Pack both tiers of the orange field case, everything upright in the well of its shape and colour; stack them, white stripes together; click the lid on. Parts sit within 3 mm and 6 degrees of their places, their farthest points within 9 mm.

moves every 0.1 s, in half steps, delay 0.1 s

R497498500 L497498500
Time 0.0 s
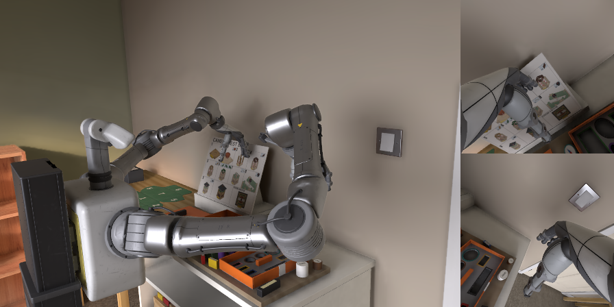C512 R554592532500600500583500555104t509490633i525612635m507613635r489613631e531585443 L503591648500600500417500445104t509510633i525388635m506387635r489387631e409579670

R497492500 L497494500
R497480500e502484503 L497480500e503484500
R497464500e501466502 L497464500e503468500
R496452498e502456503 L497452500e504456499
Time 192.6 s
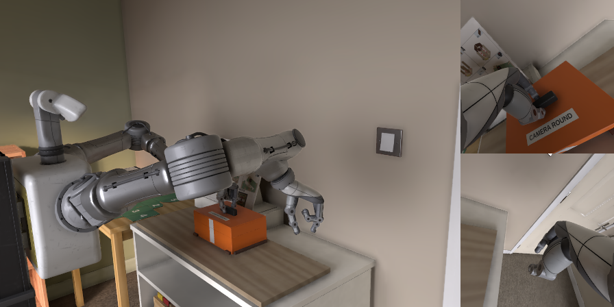C512 R547608499500600500599500514016t515528634i516574635m507547581r489544571e484543418 L495632610500600501420500440009t516468634i517435635m507451568r488454560e405564649

Lt500501500i499493500m500501508r501501506
L496498501t500500501i499494500m500500505r501501506
L496486501t499503500i499492500m499499504r501501505
L497470502t499507500i500491500m499500502r500501504
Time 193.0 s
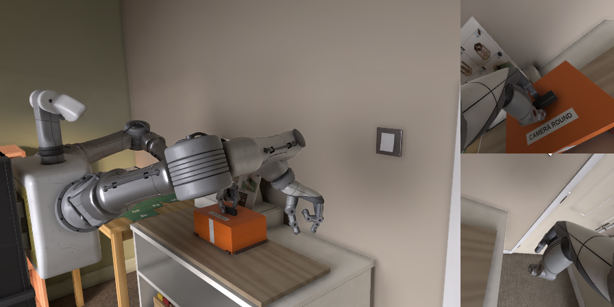C512 R547608499500600500599500514016t515528634i516574635m507547581r489544571e484543418 L495632610499600501420500440015t515471634i516426635m507452575r489456568e405564649

L497452502t498510499i500492500m500500502e496466495
L492438506t498509500m500500502
L483430518m500501503r500500501
L476428531
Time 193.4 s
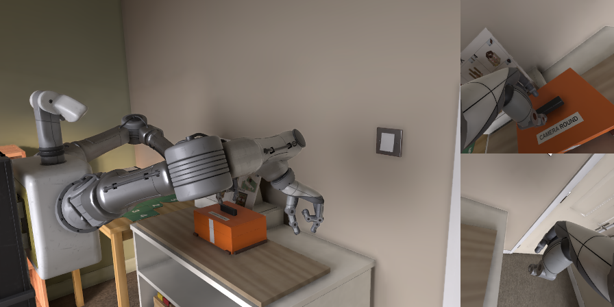C512 R547608499500600500599500514016t515528634i516574635m507547581r489544571e484543418 L494622611500600501420500440030t513481634i516417635m507452578r489456571e403558649

L468432547
L461442555m500500501
L463454551e449474519
L470468543e458480514
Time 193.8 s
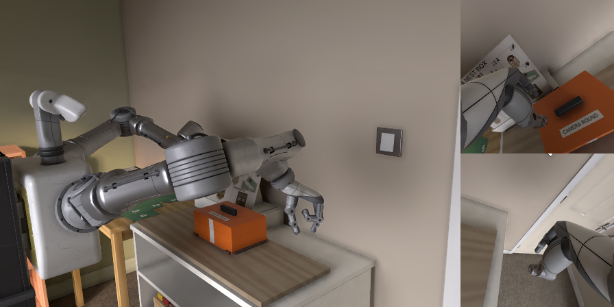C512 R547608500500600500599500514016t515528634i516574635m507547581r489544571e484543418 L487608621500600501420500440031t513483634i516417635m507453580r489456571e392550653

L479480529
L486488515
L493494508
hold
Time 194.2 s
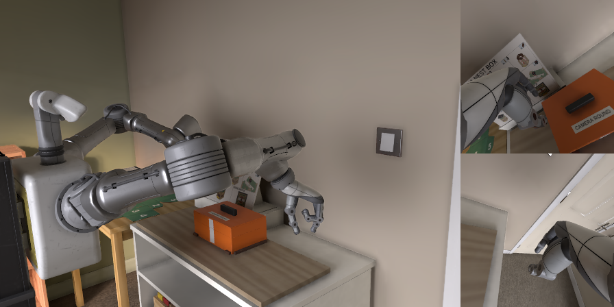C512 R547608499500600500599500514016t515528634i516574635m507547581r489544571e484543418 L484604626500600501420500440031t513483634i516417635m507453580r489456571e385547655

hold
hold
hold
hold
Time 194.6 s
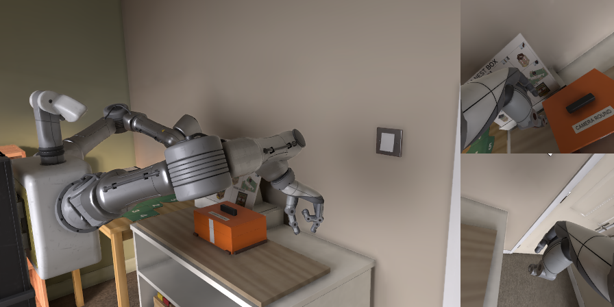C512 R547608499500600500599500514016t515528634i516574635m507547581r489544571e484543418 L484604626499600501420500440031t513483634i516417635m507453580r489456571e385547655

hold
hold
hold
hold
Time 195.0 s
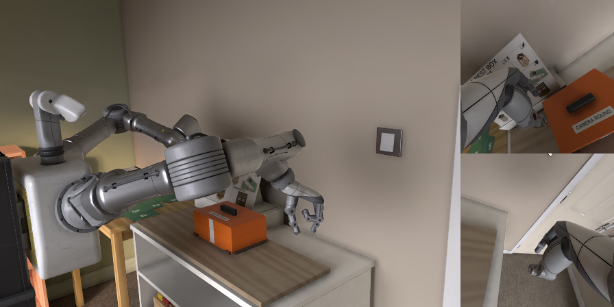C512 R547608499500600500599500514016t515528634i516574635m507547581r489544571e484543418 L484604626499600501420500440031t513483634i516417635m507453580r489456571e385547655

done
